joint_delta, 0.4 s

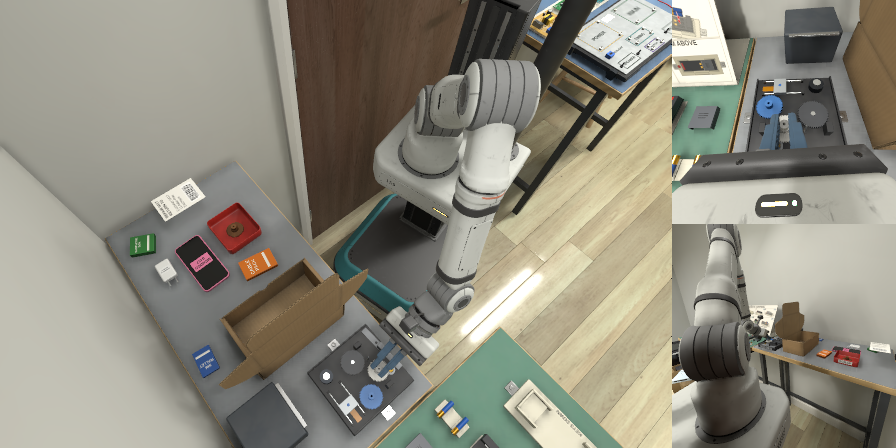R joints -33 36 122 60 -38 156, 598 209 914, 77 -14 -62, -17 -99 1, 12. Torso joints 511. Camera 785 235 1819, -39 -30 -87, -60 80 0

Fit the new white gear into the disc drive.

R500515498486494518488
